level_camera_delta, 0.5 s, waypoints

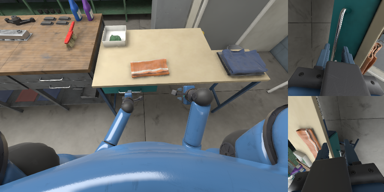R 220 596 343, -9 83 55, 3 55 -83, 42. L -111 775 445, -4 62 79, -4 -79 62, 33. Base. Camera 1511, 0 88 48, 100 0 0

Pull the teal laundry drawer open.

R500500500 L498527531500500501500 B500500500
